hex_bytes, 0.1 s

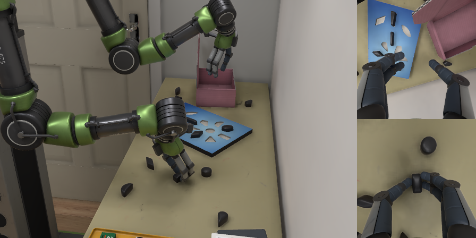R 8 666 962, 31 94 11, 62 -11 -78, 16, tips 0 -17 145, 12 17 146, -12 17 147. L 140 501 1354, -16 98 7, 58 4 81, 50, tips 0 35 145, 12 -33 147, -12 -33 146. Base. Camera 1487, 0 46 89, 100 0 0

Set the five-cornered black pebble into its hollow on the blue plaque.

83480C7967F87FD81CFDC8008008008008008008008008007CD8547F380080080099F800800800800800800800800800800800800
